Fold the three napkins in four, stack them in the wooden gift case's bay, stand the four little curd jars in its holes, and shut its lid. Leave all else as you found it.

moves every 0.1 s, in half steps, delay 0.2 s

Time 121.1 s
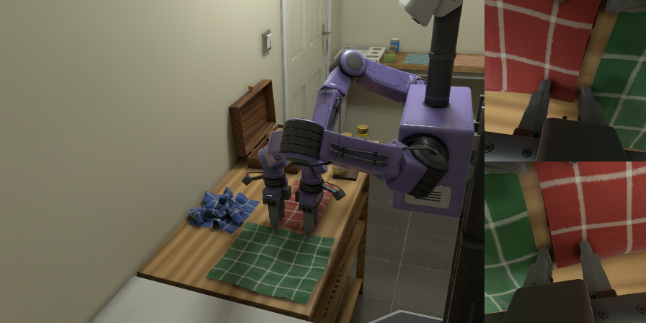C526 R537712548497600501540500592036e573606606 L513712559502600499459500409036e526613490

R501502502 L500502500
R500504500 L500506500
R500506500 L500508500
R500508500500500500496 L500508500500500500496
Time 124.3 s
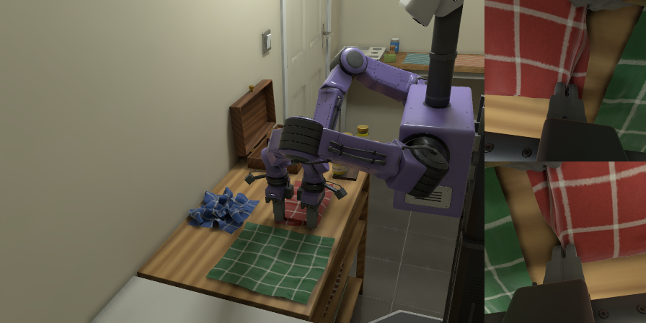C526 R539713552497600501540501591003e573605608 L515713563502600500460500409002e525613493

hold
hold
hold
hold
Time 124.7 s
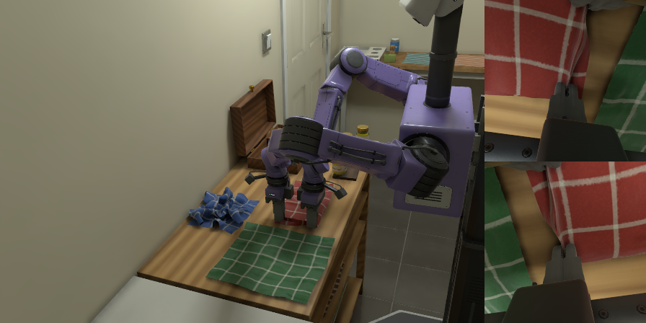C526 R539713552497600501540501591003e573605608 L515713563502600500460500409002e525613493

hold
hold
hold
hold
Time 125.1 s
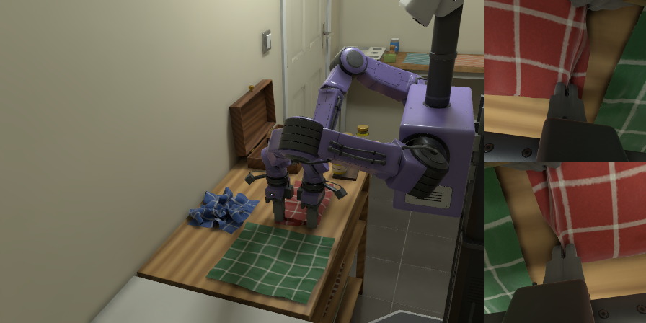C526 R539713552497600501540501591003e573605608 L515713563502600500460500409002e525613493

hold
hold
hold
hold
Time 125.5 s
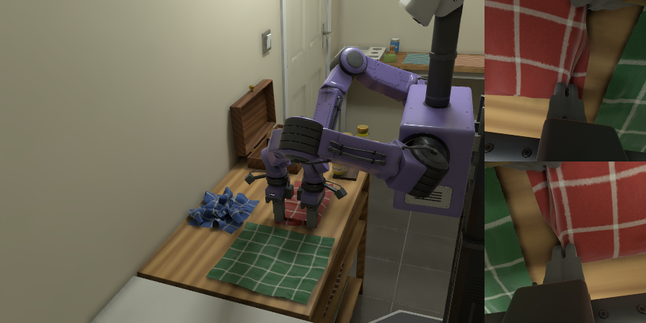C526 R539713552497600501540501591003e573605608 L515713563502600500460500409002e525613493

hold
hold
L498500501500500500510
L498496501500500500507
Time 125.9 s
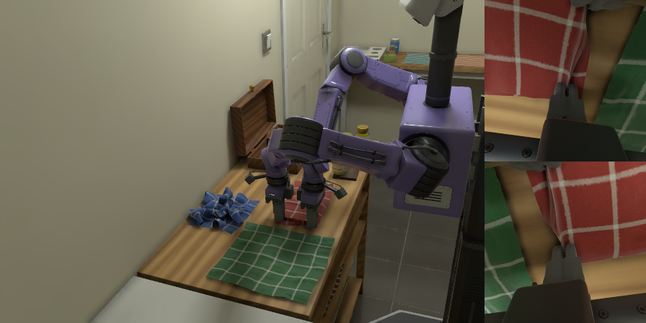C526 R539713552497600501540501591003e573605608 L515713563502600500460500409002e525613493

L497494499499500498516
L496494493501502497500
L492496486504502495514
L492498482507500496500
